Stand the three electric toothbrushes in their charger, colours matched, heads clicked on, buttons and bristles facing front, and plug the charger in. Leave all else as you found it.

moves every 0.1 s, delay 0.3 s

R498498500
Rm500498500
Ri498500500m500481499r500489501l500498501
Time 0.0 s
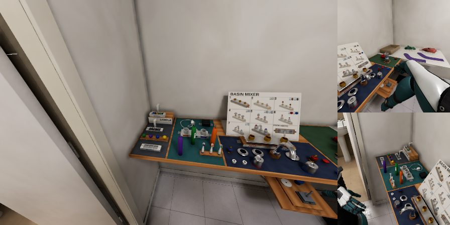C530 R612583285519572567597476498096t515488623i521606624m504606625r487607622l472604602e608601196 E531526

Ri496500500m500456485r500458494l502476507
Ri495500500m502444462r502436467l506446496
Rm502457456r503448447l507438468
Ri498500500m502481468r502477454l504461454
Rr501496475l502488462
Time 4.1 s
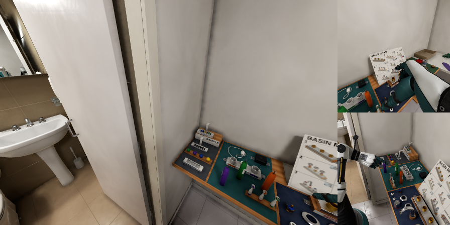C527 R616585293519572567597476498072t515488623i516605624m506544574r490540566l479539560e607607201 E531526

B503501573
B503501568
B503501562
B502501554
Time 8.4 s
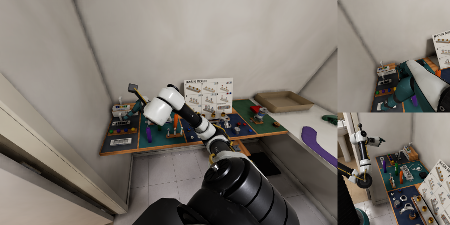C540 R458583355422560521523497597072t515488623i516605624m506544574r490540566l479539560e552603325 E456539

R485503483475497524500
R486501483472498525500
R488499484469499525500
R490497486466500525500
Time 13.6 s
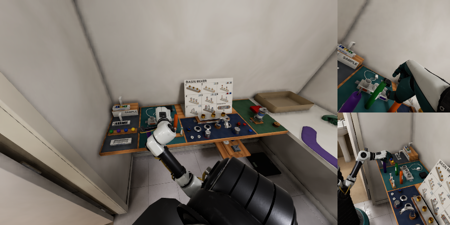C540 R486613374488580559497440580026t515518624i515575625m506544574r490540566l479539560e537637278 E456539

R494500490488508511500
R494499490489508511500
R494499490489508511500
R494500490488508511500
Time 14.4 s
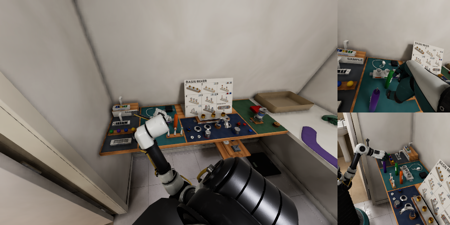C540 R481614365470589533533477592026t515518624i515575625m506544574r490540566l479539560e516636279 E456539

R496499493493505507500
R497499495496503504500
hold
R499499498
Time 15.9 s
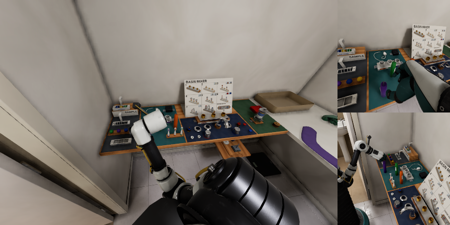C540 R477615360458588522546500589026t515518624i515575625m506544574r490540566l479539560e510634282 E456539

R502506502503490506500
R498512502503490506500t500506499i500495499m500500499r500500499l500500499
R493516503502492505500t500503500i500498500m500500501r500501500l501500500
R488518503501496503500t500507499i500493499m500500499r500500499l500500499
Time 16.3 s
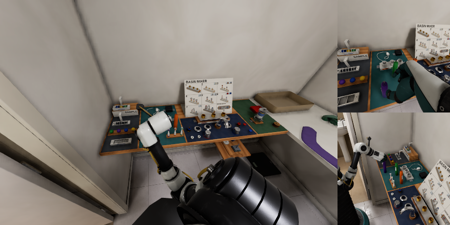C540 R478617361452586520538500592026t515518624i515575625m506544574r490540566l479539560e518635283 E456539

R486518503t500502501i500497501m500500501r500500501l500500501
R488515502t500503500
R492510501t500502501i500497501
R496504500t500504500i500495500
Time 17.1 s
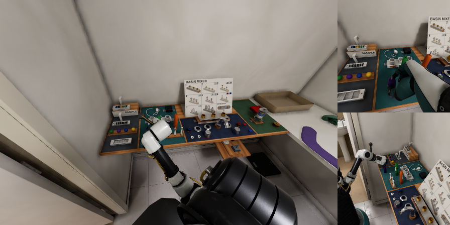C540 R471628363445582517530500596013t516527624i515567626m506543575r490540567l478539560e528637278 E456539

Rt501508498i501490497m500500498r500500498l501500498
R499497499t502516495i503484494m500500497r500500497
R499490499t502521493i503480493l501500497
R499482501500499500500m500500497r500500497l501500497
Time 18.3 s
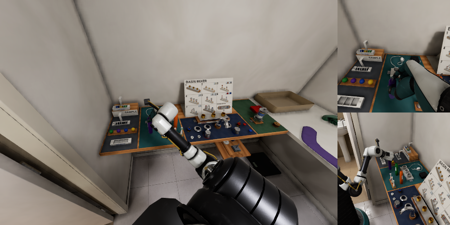C540 R472619378443582503505501600008t515530624i515561625m506544568r490540560l479539554e545626302 E456539

R519491539501481501500t502520493m500500497r500501499l500501498
R522491537500481501500
R524490535500481500500m500501498r499501499l500501499
R525489532500481500500
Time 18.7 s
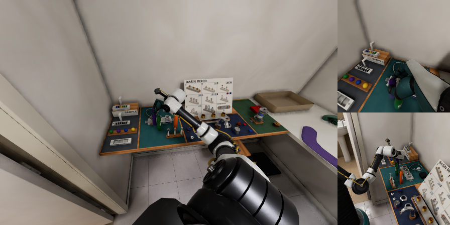C540 R477616395445582486476501597008t515530624i515561625m507544565r490541558l479541552e559608318 E456539

R528493526501482500500
R529500520501484500500r500501499
R526504513501487500500
R520504507501490500500
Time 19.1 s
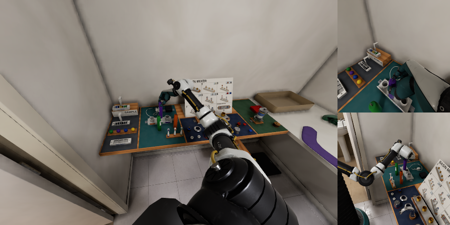C540 R489613409451582470450501587008t515530624i515562625m507545563r490542557l478542551e555596329 E456539

R512503502501494500500
hold
hold
hold
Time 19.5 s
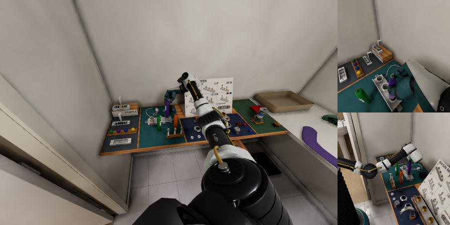C540 R499615415456582463435500576008t515530624i515562626m507545562r490542556l478542551e546588335 E456539

hold
hold
hold
R500497497
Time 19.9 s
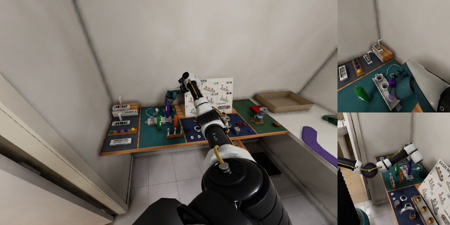C540 R499616415457582463435500576008t515530624i515562626m507545562r490542556l478542551e545587336 E456539

hold
hold
hold
R500503497
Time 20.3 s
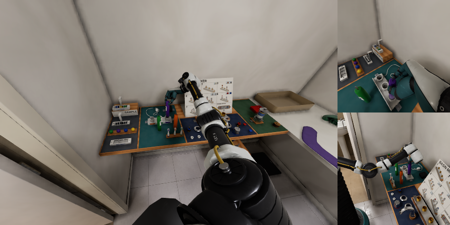C540 R499616415457582463435500576008t515530624i515562626m507545562r490542556l478542551e546587336 E456539

R499508496502500500500
R498513497
R500514498
R500513498
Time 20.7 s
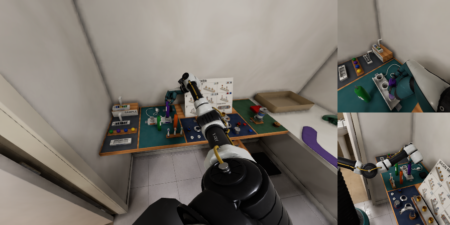C540 R499617415457582463435500576008t515530624i515562626m507545562r490542556l478542551e546588336 E456539

R500511497
R500505497
hold
hold
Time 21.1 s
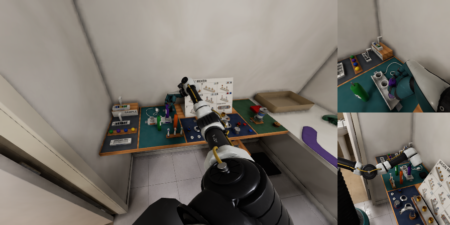C540 R499624415457582464435499576008t515530624i515562626m507545562r490542556l478542551e546590335 E456539

hold
R500498498t502515496i502485495r500501500
Rt501505499i501495499r500501500
Rt500499500i500501500r500499500
Rt500497500i500503500r500499500
Rt500495500i500505500
Rt500494500i500507500m500499505r500499504l500498504
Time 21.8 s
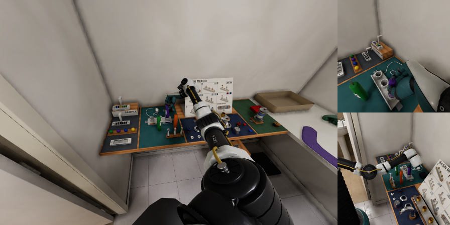C540 R499625415457583464435499576009t515530624i515562626m507545562r490543556l478542551e545590335 E456539

Rt500497500i500505500m500499504l500499503
Ri500502500m500500506r500499507l501498506
R500497498t500499500i500501500m500500506
R502491499m500500506r500499504l500500503
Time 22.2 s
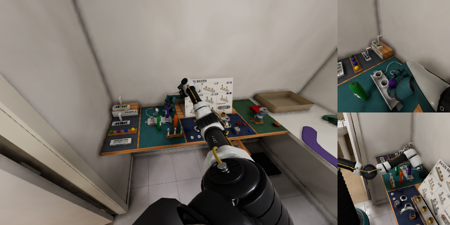C540 R499625415457583464435499576015t515526624i515566626m507545563r490542556l478542551e545590335 E456539

R505483501t500495500i500505500m500499505r500500502l500500502
R511474502500499500500m500500502r500500502l500500502
R517470500500497500500m500500502
R526479489499491500500
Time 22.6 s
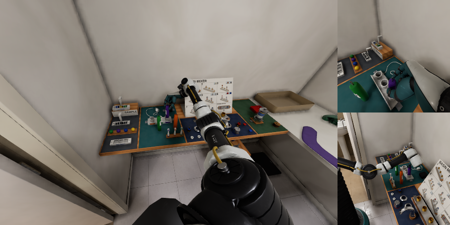C540 R499624415457583464435499576019t515523624i515570626m507544571r490540564l479539557e545590335 E456539

R532492476499486500500
R529500470499485500500
R525503470499485500500
R517503476500488500500
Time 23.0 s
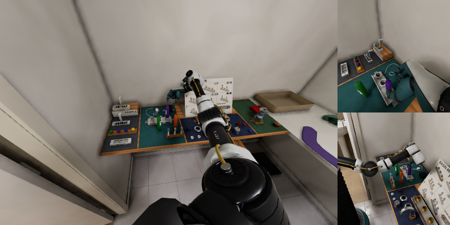C540 R507614415459582461430499571025t515519624i515575626m507544574r490540566l478539559e547583337 E456539

R510501483500493500500
R504499490499497500500
hold
hold
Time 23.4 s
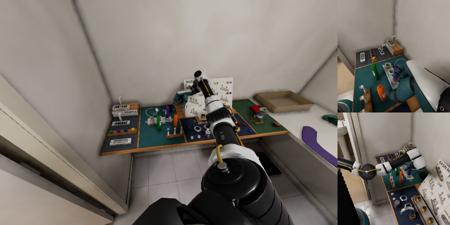C540 R518616404468582453417500555026t515519624i515575626m507544574r490540566l478539559e555583335 E456539

hold
R498503495
R496508492501500499500t500502500i500497499
R494513489t500507500i500493499m500500499r500500499
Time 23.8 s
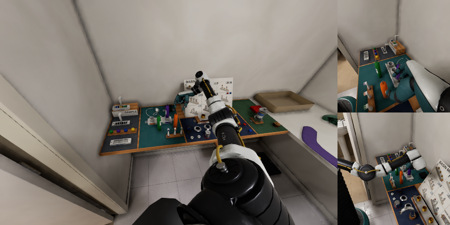C540 R519616402469582451415500553026t515519624i515575626m507544574r490540566l478539559e557583334 E456539

R493516487t500501500i500499500m499500500r500500501
R493516487t500505499i500495499m500500499r500500499
R493515488t500504500i500496500m500500501r500500501
R494511490t500504500i500496500
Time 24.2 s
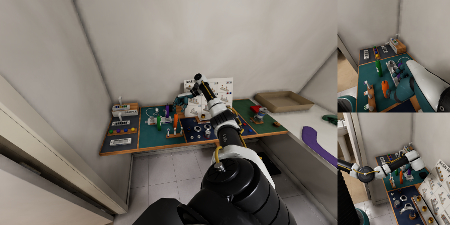C540 R517620399470582452415500553022t515521624i515572625m507544574r490540566l478539559e560585332 E456539

R496507493i500498501
R498502495t500503500i500497500
Rt500504500i500496500
Ri500495500
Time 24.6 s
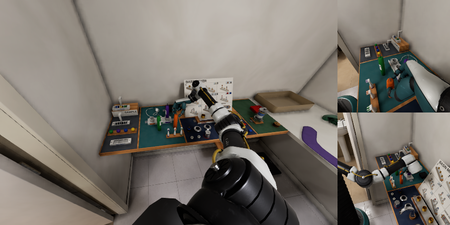C540 R515627395470582452415500553015t515526624i515568625m507544574r490540566l478539559e565588328 E456539

R500498499t500501500i499500500
Rt501506498i501493498m500500499r500500499
Rt501514496i502486495m500500497r500500497l500500498
R500497498t502519494i503481493l501500497
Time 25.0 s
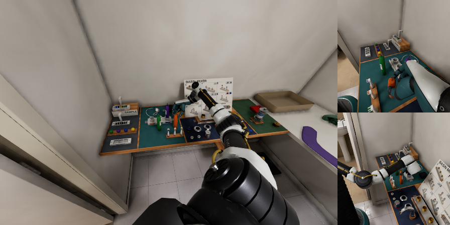C540 R514628394470582452415500553011t515528624i515565626m507544575r490540566l478539559e565588328 E456539

R500489498m500500497r500500497
R499481499500501500500t502519494i503482494m500500497r500500497l501501498
R495479500500506500500m500500497r500500497l501500498
R489482501500512500500m500500497r500500497l500500498
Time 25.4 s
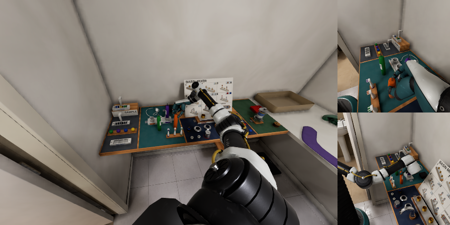C540 R514628395470582452415500553009t515529624i515563625m507544572r490540564l478539558e565588328 E456539

R486488502500517500500m500500497r500500497l500500498
R485493503500519500500
R485496503501519500500m500500497r500501497l500501498
R485496503501519500500
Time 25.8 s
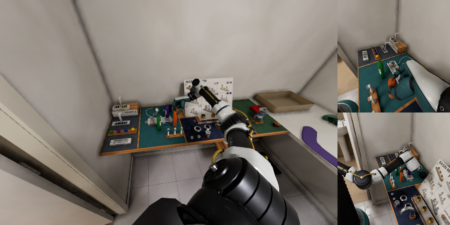C540 R512621395466582454420501560009t515530624i515563625m507544569r490540561l479540555e570584327 E456539

R485496503500519501500m500500497l500501498
R485496503500520501500
R485496502500520500500m500501498r499501499l500501499
R485496501500519500500
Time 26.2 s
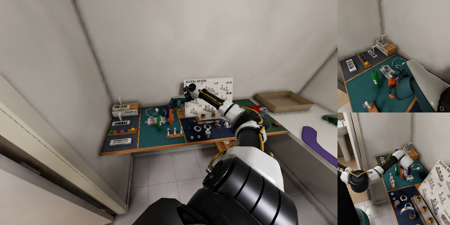C540 R505620398455583466440501580009t515530624i515563625m507544566r490541558l479541553e579578323 E456539

R485496502500519500500
R485497502500520500500r500502499
R485496503501520501500
R485496503501520501500
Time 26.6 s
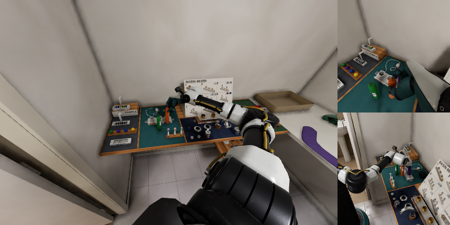C540 R498619400447582480466501594009t515530624i515563625m507545563r490542556l478542551e582575322 E456539

R485496503500520500500
R484497503500520499500
R484497503501519499500
R484497503501519500500
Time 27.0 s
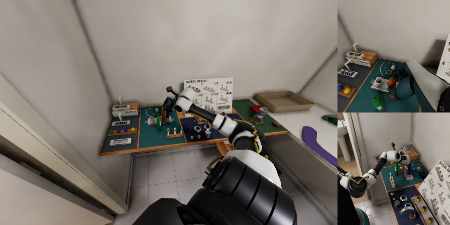C540 R492618402443582497495500600009t515530624i515563625m507545563r490543556l478542551e575593319 E456539

R485497503500520500500
R485497502500520499500
R484496502500519499500
R483497503500519499500
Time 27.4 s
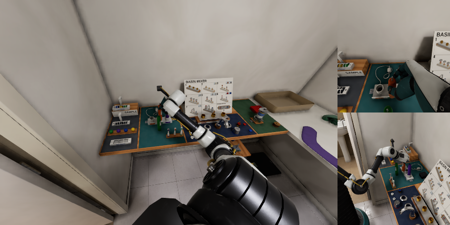C540 R486617405444582514524500597009t515530624i515563625m507545563r490543556l478542551e553613316 E456539

R483497503500520500500
R483497503500519500500
R483496503501518499500
R484496503501517499500
